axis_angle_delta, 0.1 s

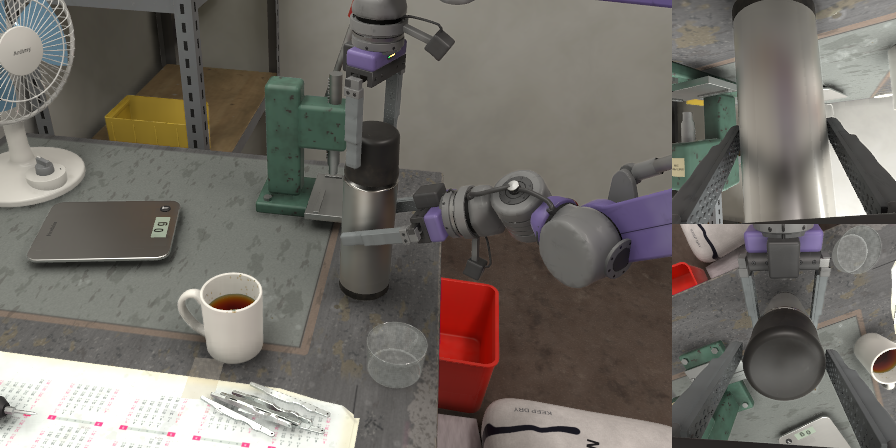R 574 -358 992, -1 -1 -100, 40 92 -1, 80. L 577 -358 865, 87 -27 -42, 30 95 0, 80. Camera 481 435 1398, 14 -82 -56, -98 -19 3

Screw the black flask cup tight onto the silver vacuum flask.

right position: 0.0 0.1 2.6; rotation: -0.31 -0.95 -0.03 0.1
left position: -2.9 0.8 1.8; rotation: 0.65 -0.75 -0.08 0.1
